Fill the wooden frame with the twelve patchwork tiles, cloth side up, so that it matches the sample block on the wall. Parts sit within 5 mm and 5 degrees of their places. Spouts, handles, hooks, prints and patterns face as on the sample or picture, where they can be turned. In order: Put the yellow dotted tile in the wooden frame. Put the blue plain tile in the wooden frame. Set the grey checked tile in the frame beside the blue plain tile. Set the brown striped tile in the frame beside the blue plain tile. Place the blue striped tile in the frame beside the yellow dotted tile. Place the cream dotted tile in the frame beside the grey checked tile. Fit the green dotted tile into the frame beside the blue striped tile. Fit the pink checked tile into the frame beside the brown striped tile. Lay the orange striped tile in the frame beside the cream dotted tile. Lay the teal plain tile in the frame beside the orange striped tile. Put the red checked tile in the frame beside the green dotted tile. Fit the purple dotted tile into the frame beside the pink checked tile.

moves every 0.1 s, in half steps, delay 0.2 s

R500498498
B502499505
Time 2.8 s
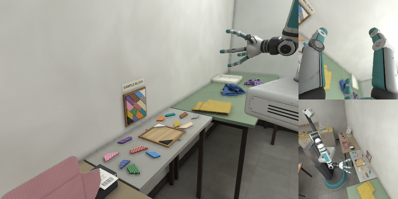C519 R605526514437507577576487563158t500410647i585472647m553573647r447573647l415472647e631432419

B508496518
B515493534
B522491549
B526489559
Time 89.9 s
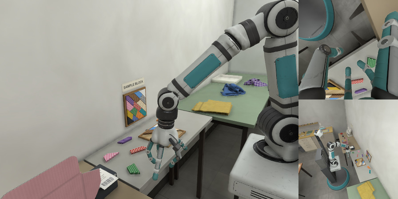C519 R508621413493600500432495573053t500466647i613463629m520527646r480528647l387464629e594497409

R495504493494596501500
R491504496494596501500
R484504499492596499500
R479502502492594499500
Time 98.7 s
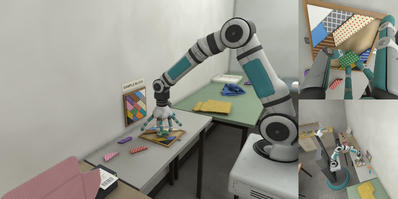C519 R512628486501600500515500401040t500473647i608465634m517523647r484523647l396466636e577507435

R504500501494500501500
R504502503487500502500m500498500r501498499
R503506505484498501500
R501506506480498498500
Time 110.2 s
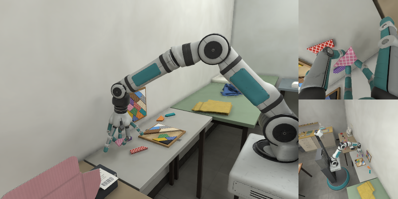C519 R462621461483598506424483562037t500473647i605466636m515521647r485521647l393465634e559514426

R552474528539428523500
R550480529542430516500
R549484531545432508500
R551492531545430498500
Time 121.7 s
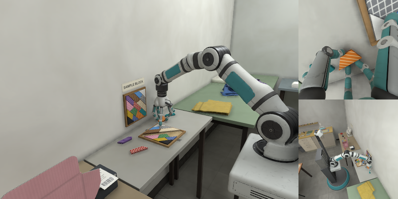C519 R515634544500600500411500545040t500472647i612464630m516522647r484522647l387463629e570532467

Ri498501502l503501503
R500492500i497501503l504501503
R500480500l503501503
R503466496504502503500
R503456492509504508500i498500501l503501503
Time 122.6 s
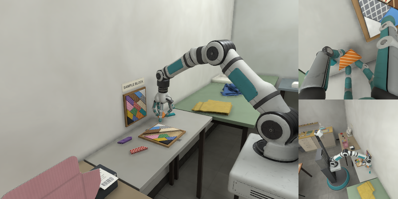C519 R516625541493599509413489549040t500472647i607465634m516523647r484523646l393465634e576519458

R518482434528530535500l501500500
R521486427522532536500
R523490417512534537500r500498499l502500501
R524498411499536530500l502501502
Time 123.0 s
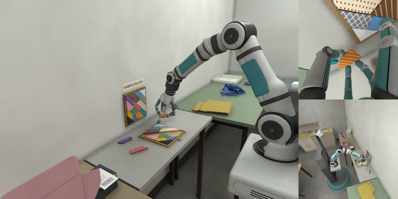C519 R518621529474590534431458560040t500472647i605466636m516523647r484523646l393465634e587505439

R522506410482538519500
R518514412466538506500
R519518414455540492500
R518522422449538479500
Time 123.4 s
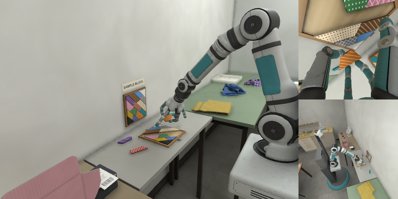C519 R523621510468587538460451578040t500472647i605466636m516523647r483522646l395466636e594499428

R514522431450534471500
R509520449457528470500
R505514470470516474500
R502508488482506485500
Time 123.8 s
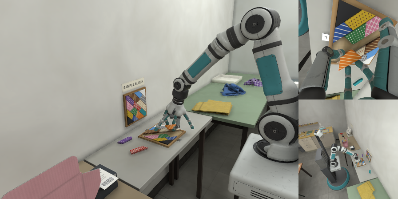C519 R527626492489599511480487597040t500472647i605466636m516523647r483522646l396466636e589501430

R503504496491502492500
hold
hold
hold
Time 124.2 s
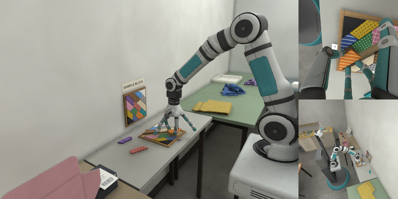C519 R527628490500600500485500599040t500472647i605466636m516523647r483522646l396466636e585503433

hold
Rr501499500
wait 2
R502500502494500501500
R501504504488498500500
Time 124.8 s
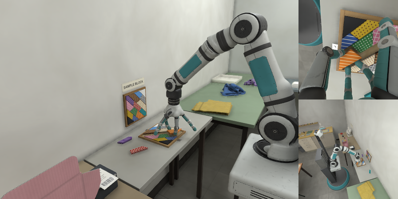C519 R527628490500600500485500599040t500472647i605466636m516523647r483523647l396466636e585503433

R501506506484498499500
R501508504480498498500
R502510502484498499500
R502510502492500501500
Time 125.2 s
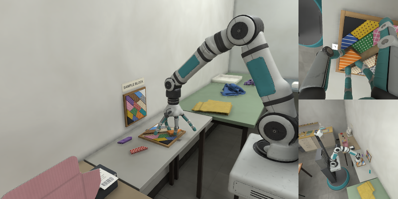C519 R527629490501599490484510598040t500472647i605466636m516523647r483523647l396466636e582506439

R502506500496500499500
R500504500
hold
hold
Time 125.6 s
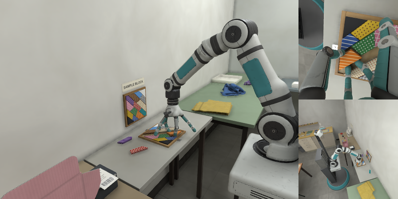C519 R527631490502599483484517597040t500472647i605466636m516523647r483523647l396466636e581508441

hold
Rt500501500m500499500r500499500
Rt500501500m500499500r500499500
Rt500499500m500501500r500501500
Rm501501500r499501500
Rt500499500
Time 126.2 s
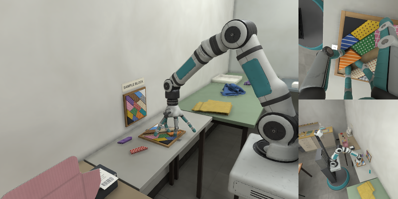C519 R527632490502599483484517597041t500472647i605466636m517523647r483523647l396466636e581508441

Rt500498500m501501500r499502500
Rt500497500i501500500m501502500r499502500
Ri504499497l496498496
Ri506498495l494498495
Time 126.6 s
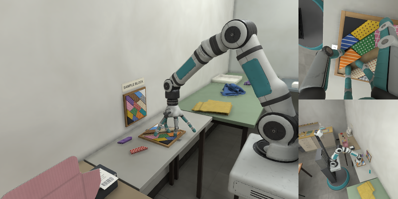C519 R527632490502599483484517597044t500470647i605466636m517524647r482524647l396466636e581508441

Ri505498495l493498494
R502498498i504499496l495498496
Ri503499498l497499497
R501498494
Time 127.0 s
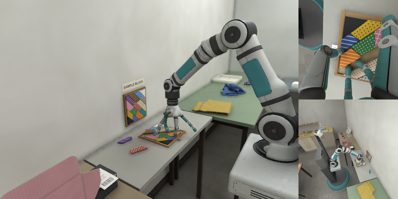C519 R527632490502599483484517597047t500468647i610464631m518526647r481526647l390464632e581508441

R502498490
R502498488
R502498490l498499498
R501494494502500500500
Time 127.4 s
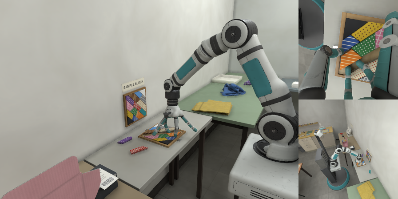C519 R527632489501599483484517597047t500468647i613463629m518526647r481526647l391465633e581507440

R502486498
R502476502509500504500l496499496
R503466505523500508500
R506464513534500516500
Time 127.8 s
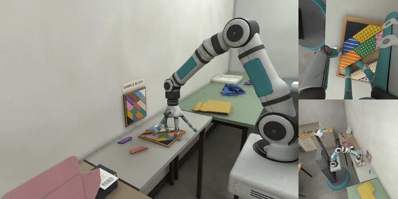C519 R527630488501599485484515598048t500468647i612463629m518526647r481526647l391464633e583505437

R505468529542498526500l498499498
R507474554545496530500
R506476578547492531500
R508480595546492528500l496499496
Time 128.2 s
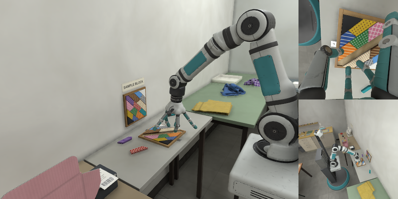C519 R527623494486598513483485597048t500468647i612463629m518526647r481526647l391465633e593499427

R508486603541492521500
R507492607535492510500
R505498607522494500500
R503506608506494489500
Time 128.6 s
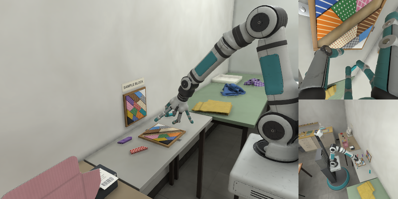C519 R528619516468585541483452586048t500468647i612463629m518526647r481526647l391465633e595500430

R503514610491492480500
R504518604480492476500
R502516590474494475500
R502516578472494475500
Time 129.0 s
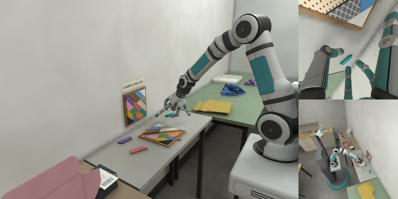C519 R529621539474588539473454585048t500468647i612463629m518526647r481526647l391465633e588508447

R503516565472494477500
R500514555471494481500
R499512549473496483500
R500510533476498486500
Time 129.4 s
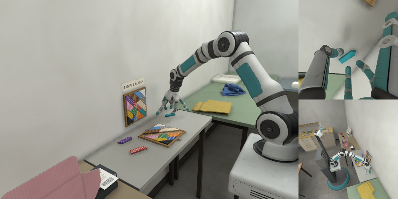C519 R529625555490598517462480590048t500468647i612463629m518526647r481526647l391465633e580524465

R501506516481498491500
R501500506491498494500
hold
hold
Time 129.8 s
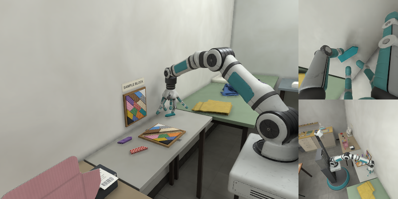C519 R530628561499600500459499591048t500468647i612463629m518526647r481526647l391465633e576537474

hold
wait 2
R500498500
hold
R500498498
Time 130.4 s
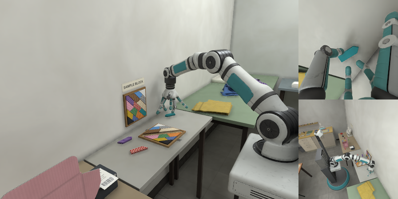C519 R530628561500600500459500591048t500468647i612463629m518526647r481526647l391465633e576537474

hold
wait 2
R500504498t500504500m498497500r502497500
R500512498t500504499i498501501m498497499r502497499l497499497
R500522500500502500500t500502500i500500499m499498500r501499500l496499496
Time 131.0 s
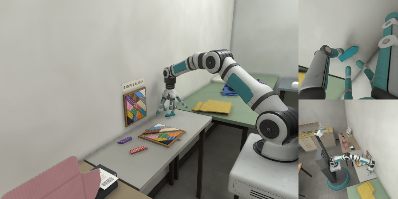C519 R530628561500600500459500591048t500468647i612463629m518526647r481526647l391465633e576537474

R502526500t500501500i501500499m500499500r501499500l498499498
R502522498
R500514498500500500500
R500506498l496499496
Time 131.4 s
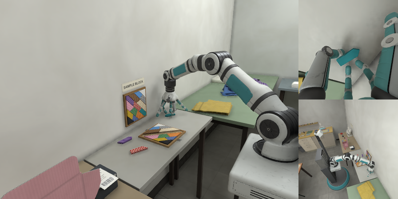C519 R530634561500600500460500592042t500472647i613463629m517524647r483524647l392465633e575539476

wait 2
Rt500504500m498497500r502497500
Rt500506500m497495500r503496500
Rr503496500
Rt500506500m497495500r503495500
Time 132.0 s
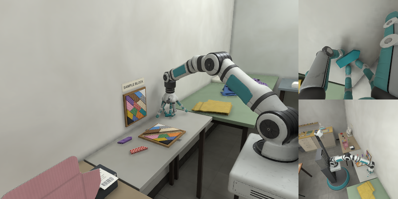C519 R530634561500600500460500592038t500474647i613464629m516522647r484522647l392465633e575539476

Rt500506500m497495500r503495500
Rt500503500m496495500r503495500
Rt500503498i499500501m498498498r501498498
Ri496501503m498498498r502498498l498499498
